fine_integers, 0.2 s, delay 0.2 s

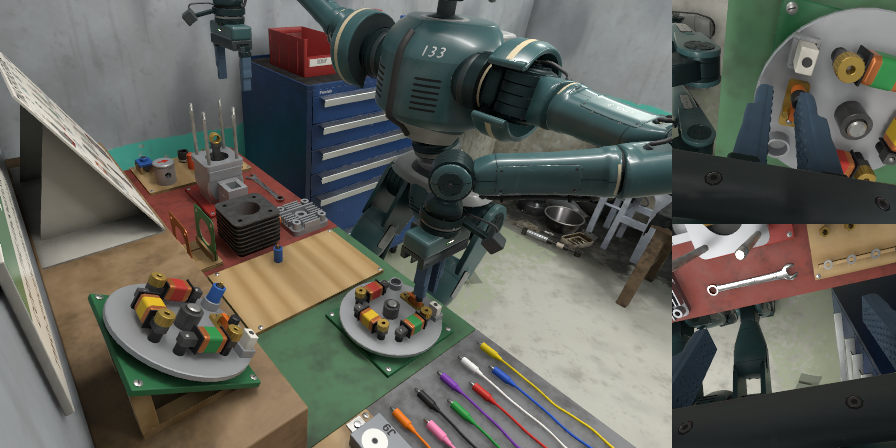R 354 -323 259, 0 0 -100, 0 -100 0, 110. L 329 298 56, 2 1 -100, 100 0 2, 18. Base. Camera 805 614 525, -54 -64 -54, -78 62 5
35406,-32323,25940,-31401,13,-56,11000,32943,29796,5556,22114,22168,364,1792,0,0,0

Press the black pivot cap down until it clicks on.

35642,-32203,25942,-31416,12,-6,11000,32910,29826,5566,22196,22241,57,1910,-5,11,-2
